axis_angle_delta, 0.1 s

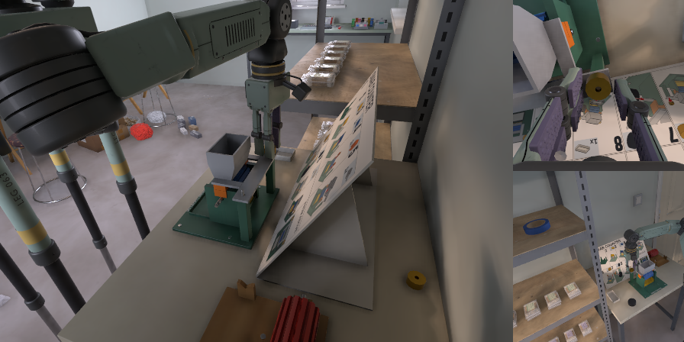R 580 127 138, 0 0 -100, 24 97 0, 35. Base. Camera 753 -410 435, -30 78 -54, 94 33 -5

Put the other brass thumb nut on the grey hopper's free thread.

position: -0.1 -0.1 0.9
base: 0.0 0.0 0.0
